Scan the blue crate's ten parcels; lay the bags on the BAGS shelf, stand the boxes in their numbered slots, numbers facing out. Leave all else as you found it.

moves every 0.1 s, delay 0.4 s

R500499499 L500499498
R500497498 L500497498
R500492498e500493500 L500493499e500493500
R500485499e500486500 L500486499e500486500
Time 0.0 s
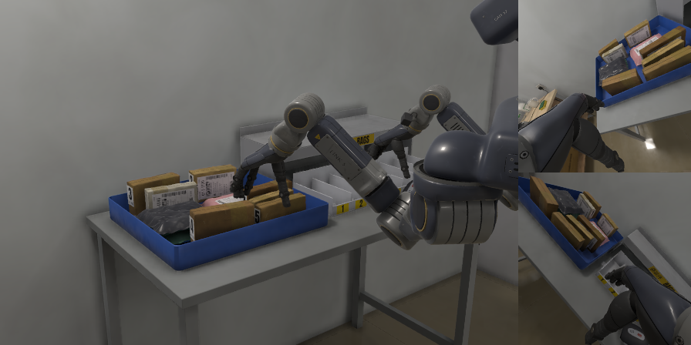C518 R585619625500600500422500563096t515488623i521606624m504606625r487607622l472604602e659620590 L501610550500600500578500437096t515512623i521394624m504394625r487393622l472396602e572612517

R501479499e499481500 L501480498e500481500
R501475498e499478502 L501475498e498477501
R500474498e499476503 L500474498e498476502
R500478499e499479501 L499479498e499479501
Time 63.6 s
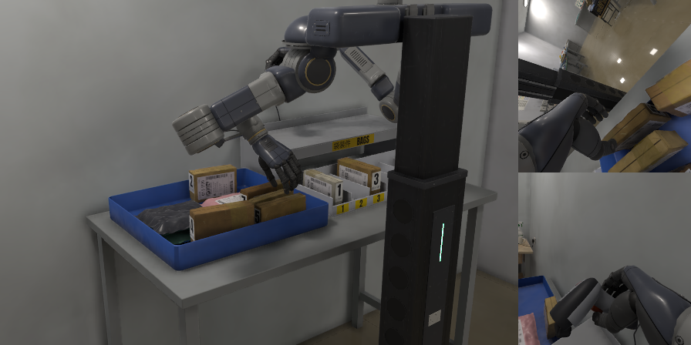C518 R512568731449582474416459535037t515517624i521569625m504570625r487569622l472567609e611590708 L512627618528594520441500581043t515482624i521424625m504424625r487423621l473421610e464574559

hold
R500499499
hold
hold
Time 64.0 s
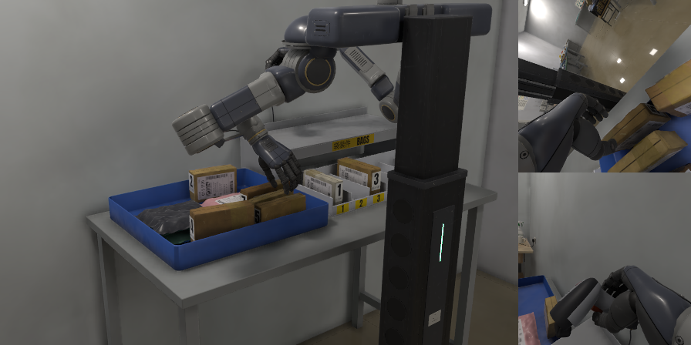C518 R512568731450582474416459535037t515517624i521569625m504570625r487569622l472567609e611590708 L512627618528594520441500581043t515482624i521424625m504424625r487423621l473421610e464574560

hold
hold
hold
hold
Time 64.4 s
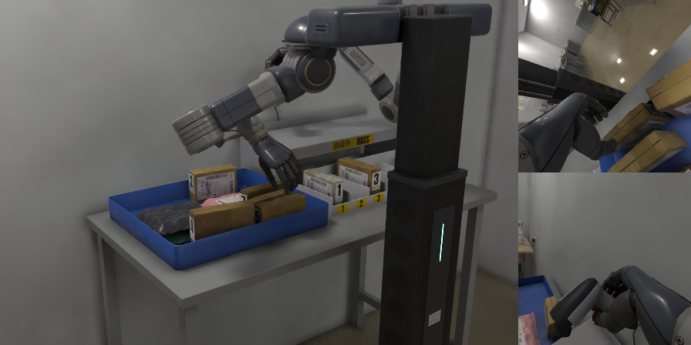C518 R512568731450582474416459535037t515517624i521569625m504570625r487569622l472567609e611590708 L512627618528594520441500581043t515482624i521424625m504424625r487423621l473421610e464574560

hold
hold
hold
hold
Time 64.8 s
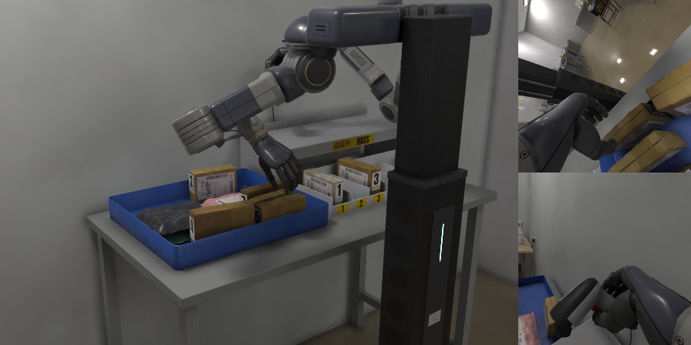C518 R512568731450582474416459535037t515517624i521569625m504570625r487569622l472567609e611590708 L512627618528594520441500581043t515482624i521424625m504424625r487423621l473421610e464574560

hold
hold
hold
hold
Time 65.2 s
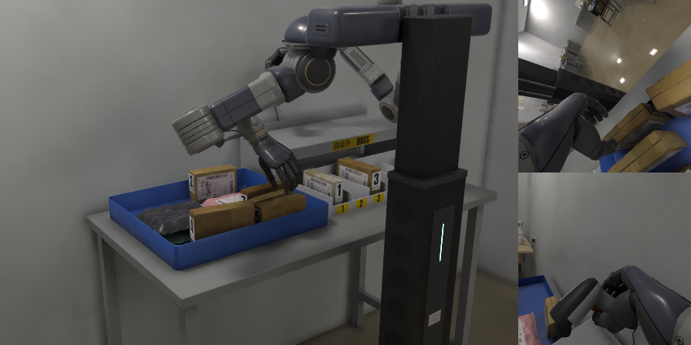C518 R512568731450582474416459535037t515517624i521569625m504570625r487569622l472567609e611590708 L512627618528594520441500581043t515482624i521424625m504424625r487423621l473421610e464574560

hold
hold
hold
hold
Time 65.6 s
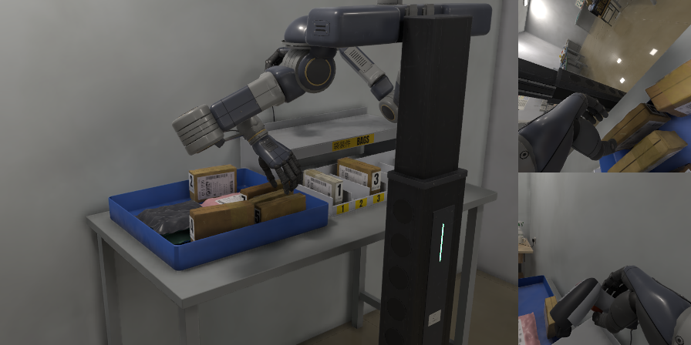C518 R512568731450582474416459535037t515517624i521569625m504570625r487569622l472567609e611590708 L512627618528594520441500581043t515482624i521424625m504424625r487423621l473421610e464574560

hold
hold
hold
hold
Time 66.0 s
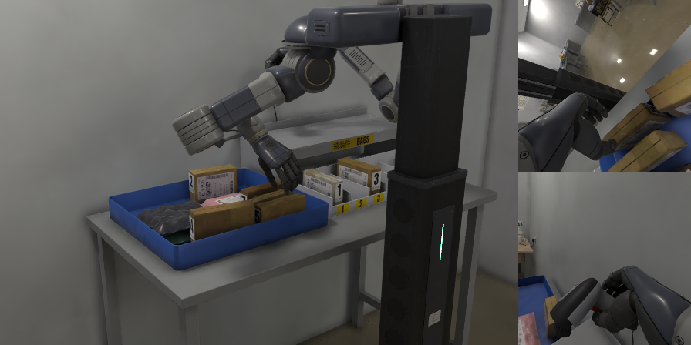C518 R512568731450582474416459535037t515517624i521569625m504570625r487569622l472567609e611590708 L512627618528594520441500581043t515482624i521424625m504424625r487423621l473421610e464574560

L500505499
L500511499
L500518499
L500522499
L500522499500500501500
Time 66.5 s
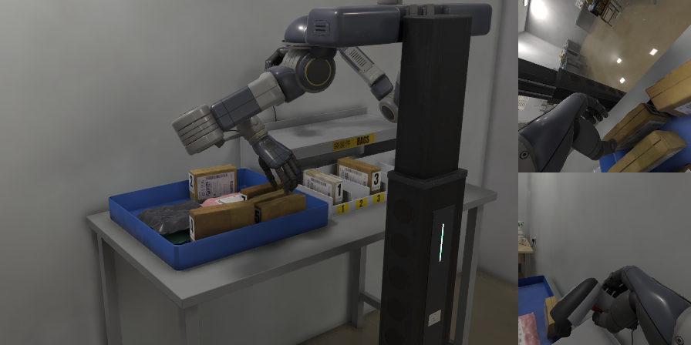C518 R512568731450582474416459535037t515517624i521569625m504570625r487569622l472567609e611590708 L512627618528594520441500581043t515482624i521424625m504424625r487423621l473421610e464574560

L501520499
L501515499
L501509500t500496500i500504500m500504500r500504500l500502500
L500504501t500488500i500511500m500512500r500512500l500510500
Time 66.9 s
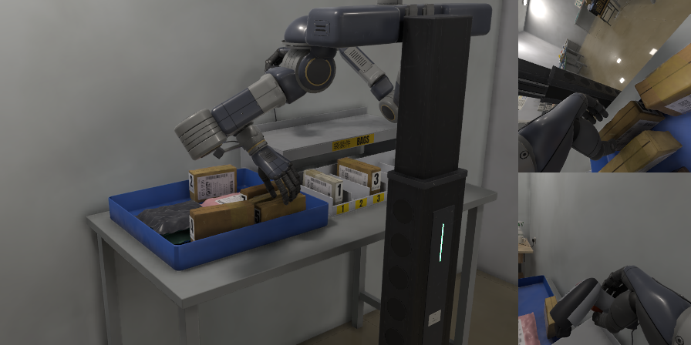C518 R512568731450582474416459535037t515517624i521569625m504570625r487569622l472567609e611590708 L512636618528594520441500581043t515482624i521424625m504424625r487423621l473421610e466576559

L499501501i500511500m500512500r500512500l500510500
Lt500502500i500512500m500512500r500512500l500510500
L500500500t501496499i500501499m500500499r500501500
Lt501487497i500502499r500501500
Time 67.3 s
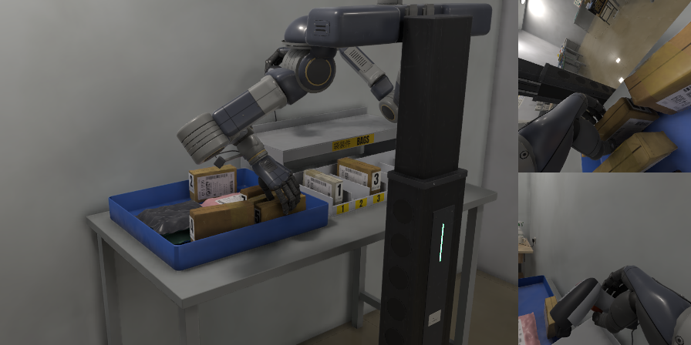C518 R512568731450582474416459535037t515517624i521569625m504570625r487569622l472567609e611590708 L512641618527594520441500581039t515480624i521426625m504426625r487425621l473422610e467579560

Lt501478495i500502498m500498498r500499500
Li500506498m500502498r501502499
Lt501482496i500509498m500506499r501504499l500502500
Li500511498m500506499
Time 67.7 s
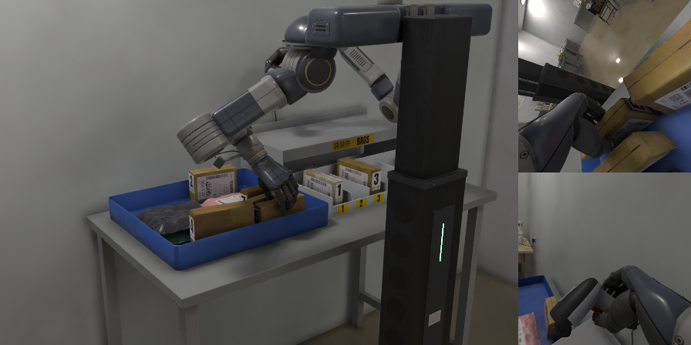C518 R512568731450582474416459535037t515517624i521569625m504570625r487569622l472567609e611590708 L511641618527594520441500581031t515480625i521434625m504434626r487435622l473433610e467579560

Lt500484496r500503499
Lr500503499
Li500510497
hold
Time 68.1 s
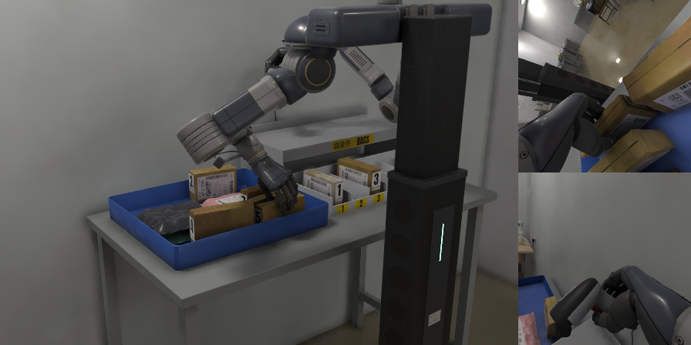C518 R512568731450582474416459535037t515517624i521569625m504570625r487569622l472567609e611590708 L511642618527594520441500581029t516475624i521431625m504432625r488433622l473435610e467579560

hold
L500500500
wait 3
L501489499
R501500499 L501475500t499483496i499509498
R502501499 L504460502e491486502
R502502500501500501500 L508452505500499500500e489485508
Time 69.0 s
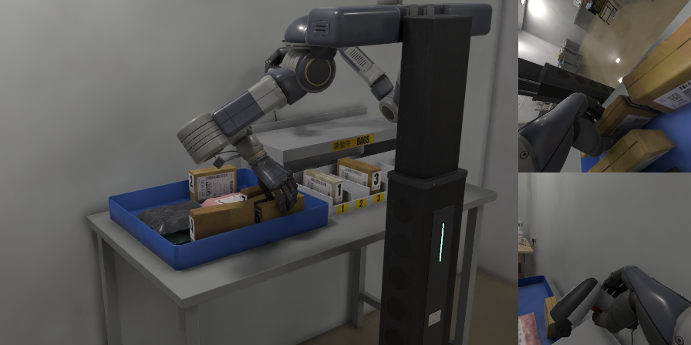C518 R512568731450582474416459535037t515517624i521569625m504570625r487569622l472567609e611590708 L511642618527594520441500581028t516475624i521432625m504432625r487433622l473436610e467579560

R502503500 L515454513500497500500e489492518
R502504500501501501500 L523462521500495500500e489498530
R502505500501501501500 L530471530500494500500e489502542
R502505500 L536477536501492499500e493504552
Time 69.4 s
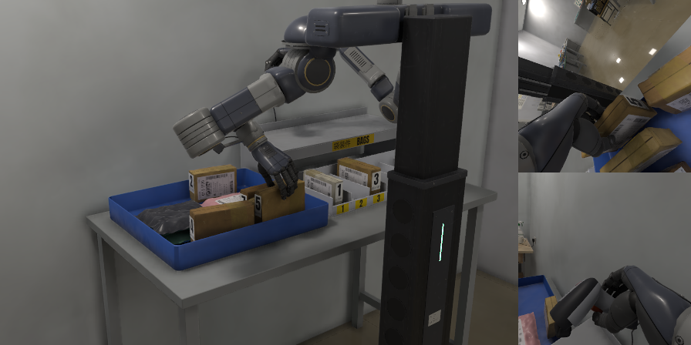C518 R512569731449582475416459535037t515517624i521569625m504570625r487569622l472567609e611590708 L512629619527594520441500580029t516475624i520431625m504432625r487433622l473436610e465575561

R502505500501500501500 L540481539501491499500t498483495e496504556
R503505500502501501500 L542482540500491500500e499501561
R503505500 L542483540500491500500e504497562
R502505500501500501500 L542485541501491499500e510495560
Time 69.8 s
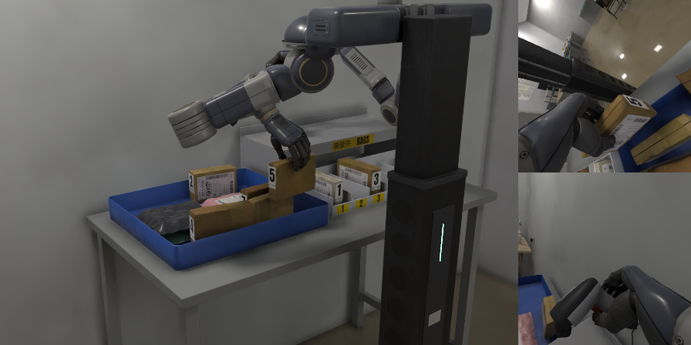C518 R512571731448582476417457535037t515517624i521569625m504570625r487569622l472567609e612592707 L522614630525594522434500576029t516475624i520431625m504432625r487433622l473436610e460573573

R502505499501500501500 L542486542501491499500e514493558
R502504499501501501500 L541486542501491500500e518490556
R501503499 L541487541501491500500e522489552
R501502499501500501500 L540488540501492500500e523488546
